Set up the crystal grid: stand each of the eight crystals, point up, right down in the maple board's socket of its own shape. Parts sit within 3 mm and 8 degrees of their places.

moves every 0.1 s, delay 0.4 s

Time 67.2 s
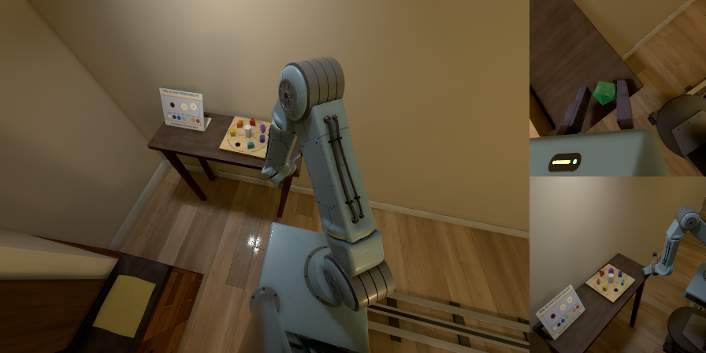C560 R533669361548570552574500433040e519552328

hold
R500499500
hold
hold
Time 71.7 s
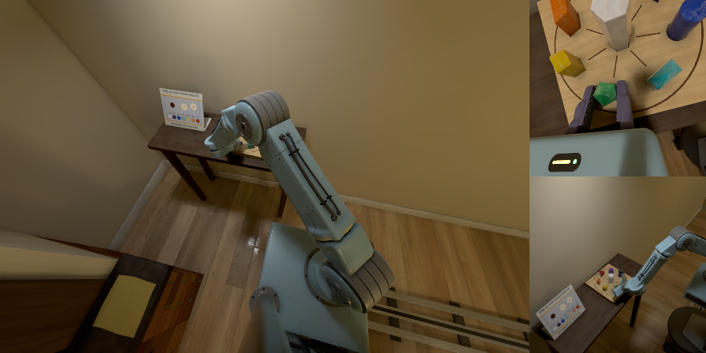C560 R469666394528571565592499461036e497568327

R503468498
R502458496
R503454493
R506453490499501500532
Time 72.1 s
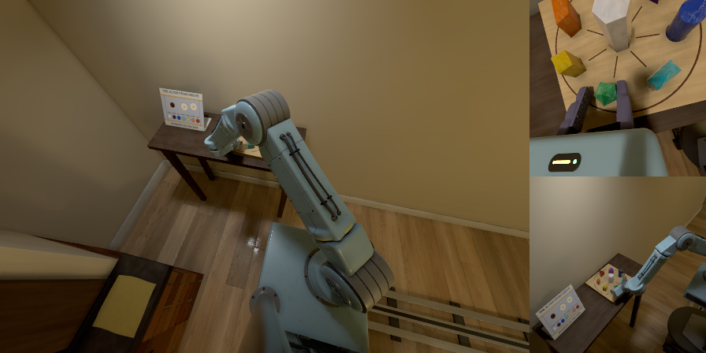C560 R470665394528571565592499461040e497567327

R508457487
R508461486500500499500
R507470487
R505481491500500500500
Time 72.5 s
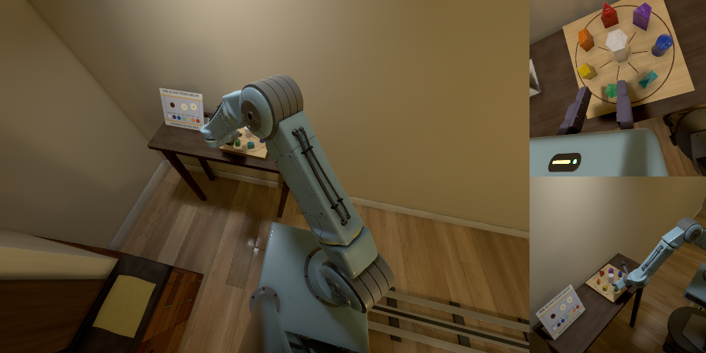C560 R471648392528571565592499461040e502555321

R502491496
hold
hold
hold
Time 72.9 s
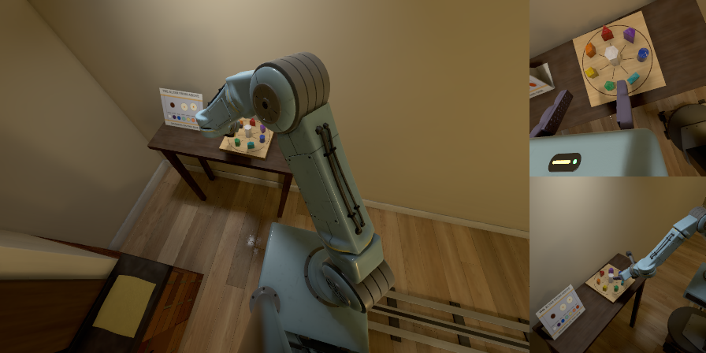C560 R474631386528571565592499461072e508543313

hold
hold
hold
hold
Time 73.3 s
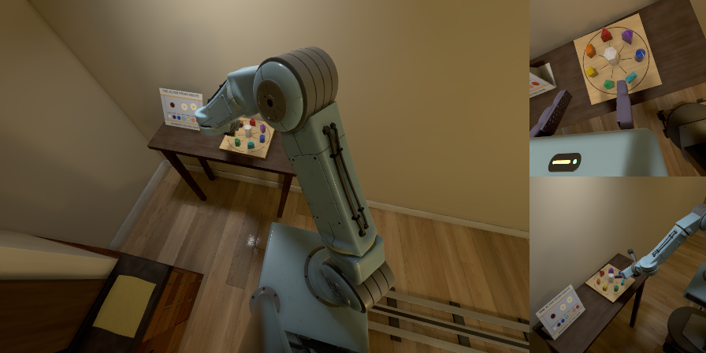C560 R475629385528571565592499461072e509541312

hold
hold
hold
hold
